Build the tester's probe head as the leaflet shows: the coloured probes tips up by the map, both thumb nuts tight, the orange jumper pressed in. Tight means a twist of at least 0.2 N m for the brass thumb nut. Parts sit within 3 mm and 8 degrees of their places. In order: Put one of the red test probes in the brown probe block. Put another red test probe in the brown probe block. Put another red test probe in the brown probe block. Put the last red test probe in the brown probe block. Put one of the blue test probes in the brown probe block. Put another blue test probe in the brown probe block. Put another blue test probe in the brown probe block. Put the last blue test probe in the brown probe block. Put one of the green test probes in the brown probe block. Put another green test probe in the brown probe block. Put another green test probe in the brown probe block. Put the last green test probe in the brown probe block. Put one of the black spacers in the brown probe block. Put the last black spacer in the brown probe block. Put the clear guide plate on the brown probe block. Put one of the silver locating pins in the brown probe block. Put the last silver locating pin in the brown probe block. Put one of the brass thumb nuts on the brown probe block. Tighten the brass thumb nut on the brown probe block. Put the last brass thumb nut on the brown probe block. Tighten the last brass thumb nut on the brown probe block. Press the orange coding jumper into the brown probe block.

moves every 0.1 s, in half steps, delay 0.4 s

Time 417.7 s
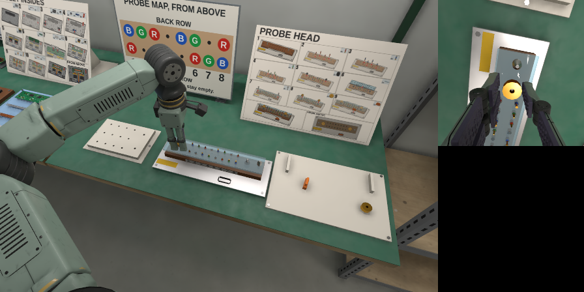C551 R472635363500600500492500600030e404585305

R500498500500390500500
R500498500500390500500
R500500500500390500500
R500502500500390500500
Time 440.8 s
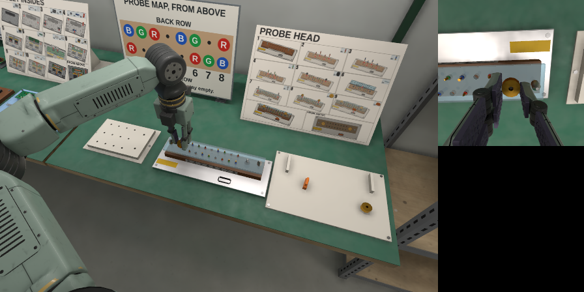C551 R473635364500600500406500533025e405579304

R509466496500502500512
R538470486500512500500
R568484475500524500500
R589496467500532500500
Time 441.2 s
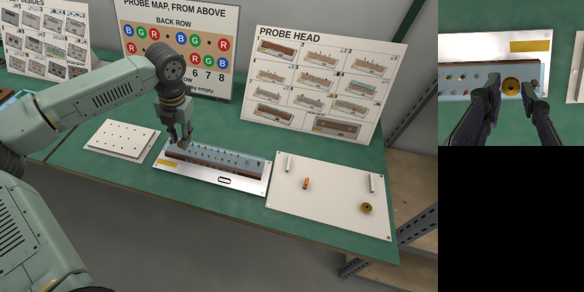C551 R473633364500600500406500534028e405578304

R597504463500534500500
R597506463500534500500
R597506465500534500500
R599504465500536500500
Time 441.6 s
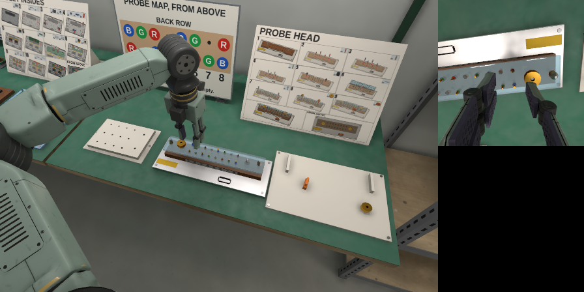C551 R486629359500600500412500548040e411576308

R598504463500536500500
R598504463500536500500
R597506465500534498500
R597506465500534498500
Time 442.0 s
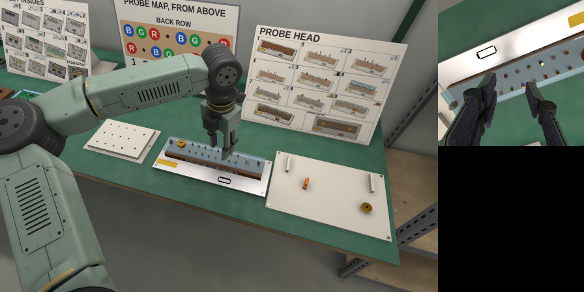C551 R507630351500600500428499569040e424575317

R597504463500534500500e580512530
R598504463500534500500
R599506465500534498500
R597504465500534498500
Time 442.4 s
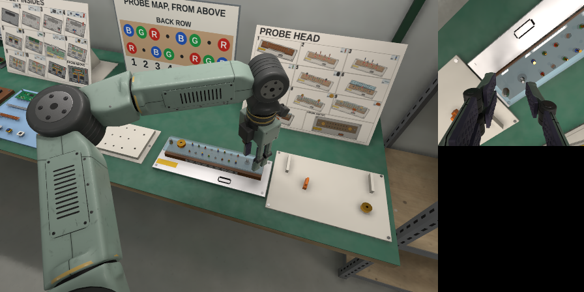C551 R529631343500600500449500586040e440575325

R597504463500534500500
R598504463500536500500
R598506463500536498500
R597506465502534498500
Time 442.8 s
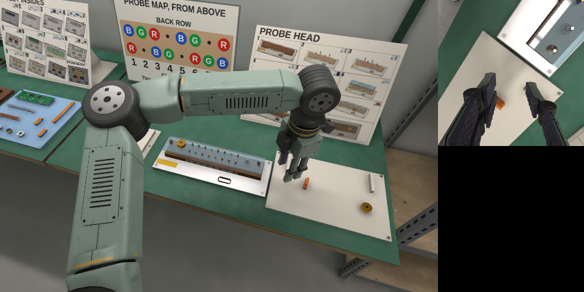C551 R550632335500600500473500596040e460577330

R597504465502534498500
R597504463500534498500
R595506466500534500500
R582512471502530500500
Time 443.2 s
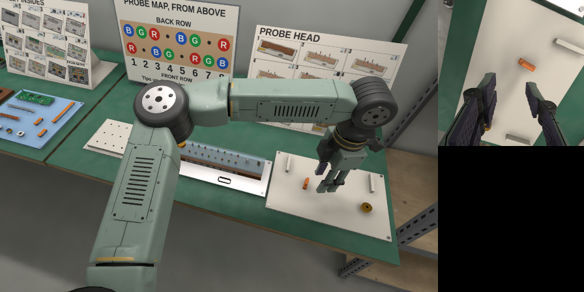C551 R572633328499600500499500600040e482578330

R564516476502524498500
R534524489
R512530498
R502520502
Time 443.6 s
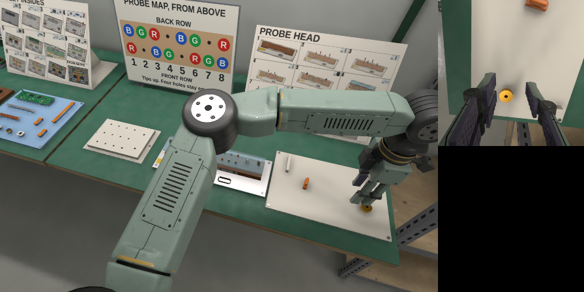C551 R592635320499600500524501597040e502580324

hold
hold
R498500500500502500500
hold
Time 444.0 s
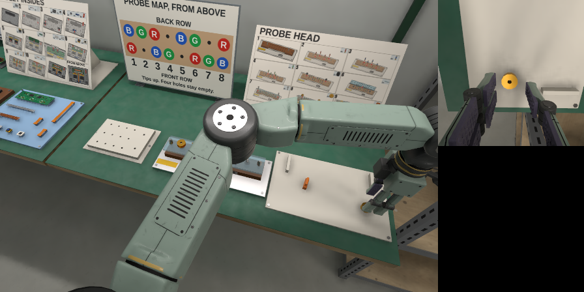C551 R596640318499600500529500596040e507583323

R500500500500500500500
R500502500
R500514498
R500526498
R500530498
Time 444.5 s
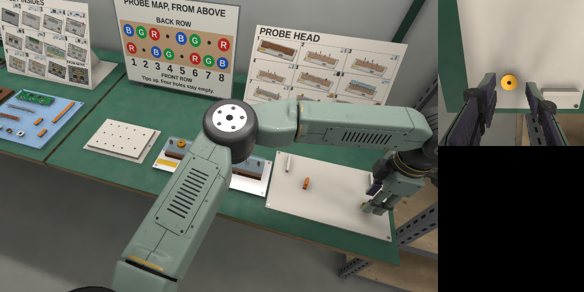C551 R596640318500600500529500596040e506583323

R500526498500500500460
R500516500
R500506500
hold
